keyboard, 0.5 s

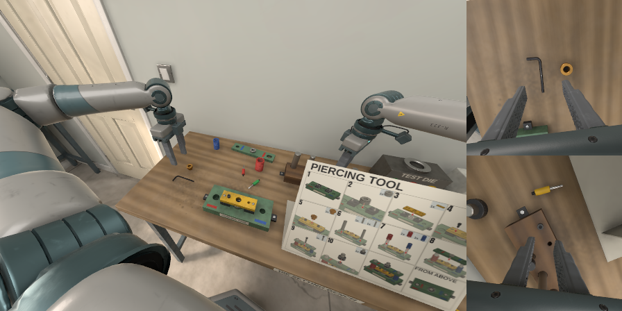R 404 439 408, 0 100 0, -81 0 -59, 32. L -225 429 476, 0 100 0, 32 0 95, 60. Base. Head 31 41. Camera 1419, 0 66 75, 100 0 0

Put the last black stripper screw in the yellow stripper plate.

R> d6 f2 s2 q2
